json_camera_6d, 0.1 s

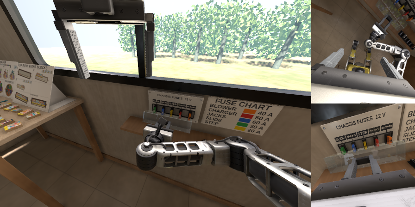R 42 95 499, 33 -30 89, 94 17 -29, 35. L -73 -63 198, 0 86 51, 99 -6 11, 110. Base. Camera 458, 0 -86 -51
{"right": {"position": [0.042, 0.095, 0.499], "rotation": [0.067, -0.939, -0.338, 0.940, 0.173, -0.293], "gripper": 0.035}, "left": {"position": [-0.073, -0.063, 0.198], "rotation": [-0.125, -0.505, 0.854, 0.992, -0.065, 0.107], "gripper": 0.110}, "base": [0.000, 0.000, 0.000]}

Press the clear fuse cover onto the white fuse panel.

{"right": {"position": [0.052, 0.091, 0.496], "rotation": [0.017, -0.876, -0.482, 0.938, 0.181, -0.297], "gripper": 0.025}, "left": {"position": [-0.074, -0.063, 0.198], "rotation": [-0.125, -0.505, 0.854, 0.992, -0.064, 0.107], "gripper": 0.110}, "base": [0.000, 0.000, 0.000]}
